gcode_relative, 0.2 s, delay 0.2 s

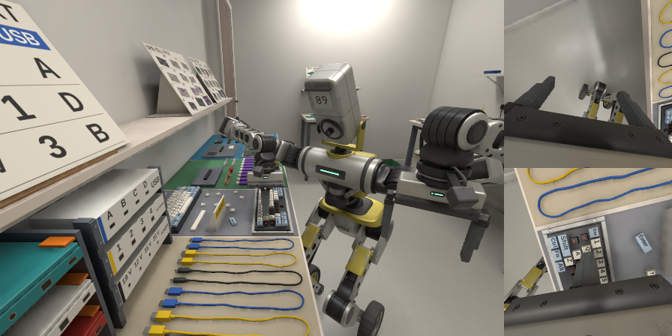R 387 -67 855, 17 16 -97, 69 -72 0, 0. L 400 340 954, 0 0 -100, 19 -98 0, 110. Base. Camera 865 384 1239, -64 -68 -35, -72 69 -4

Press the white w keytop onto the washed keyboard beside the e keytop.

T1 G91 G1 X-0.7 Y-1.0 Z-10.6
